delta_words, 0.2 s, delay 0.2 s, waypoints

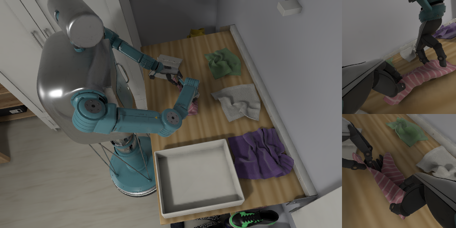R -30 1083 776, -55 83 -3, 73 50 47, 29, tips 15 25 124, 21 69 125, 4 69 125. L -76 1062 897, 25 94 -23, -95 20 -23, 0, tips 17 -42 122, 21 -56 125, 4 -55 124. Base. Camera 1915, -9 84 54, 99 11 0

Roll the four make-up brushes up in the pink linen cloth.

R right 4 tipaway 0 close 10t500505500i500494500m500494500 L right 0 tipleft 1t500487495i499510495m500504498 B500500500
